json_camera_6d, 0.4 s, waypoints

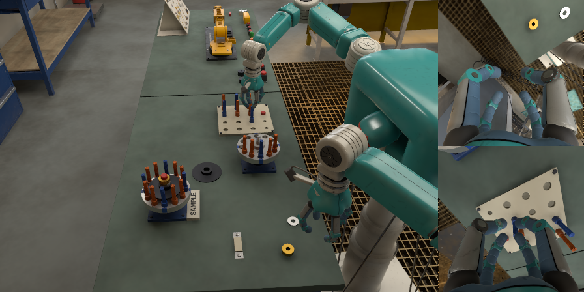R 126 -165 1439, 2 78 62, -37 -57 74, 21, tips 0 -17 123, 17 0 123, 0 17 123, -17 0 123. L 221 170 796, 1 78 62, -19 -61 77, 45, tips 0 29 123, 29 0 123, 0 -29 123, -29 0 123. Base. Camera 890, -2 -78 -62
{"right": {"position": [0.126, -0.165, 1.439], "rotation": [-0.929, 0.246, -0.275, -0.368, -0.569, 0.736], "gripper": 0.021, "thumb": [0.000, -0.017, 0.123], "index": [0.017, 0.000, 0.123], "middle": [0.000, 0.017, 0.123], "ring": [-0.017, 0.000, 0.123]}, "left": {"position": [0.221, 0.170, 0.796], "rotation": [-0.982, 0.125, -0.141, -0.188, -0.609, 0.771], "gripper": 0.045, "thumb": [0.000, 0.029, 0.123], "index": [0.029, 0.000, 0.123], "middle": [0.000, -0.029, 0.123], "ring": [-0.029, 0.000, 0.123]}, "base": [0.000, 0.000, 0.000]}

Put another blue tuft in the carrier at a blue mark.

{"right": {"position": [0.135, -0.151, 1.502], "rotation": [-0.895, 0.290, -0.340, -0.446, -0.546, 0.709], "gripper": 0.021, "thumb": [0.000, -0.017, 0.123], "index": [0.018, 0.000, 0.123], "middle": [0.000, 0.017, 0.123], "ring": [-0.018, 0.000, 0.123]}, "left": {"position": [0.220, 0.170, 0.796], "rotation": [-0.982, 0.134, -0.136, -0.190, -0.606, 0.773], "gripper": 0.045, "thumb": [0.000, 0.029, 0.124], "index": [0.030, 0.000, 0.124], "middle": [0.000, -0.030, 0.124], "ring": [-0.030, 0.000, 0.124]}, "base": [0.000, 0.000, 0.000]}
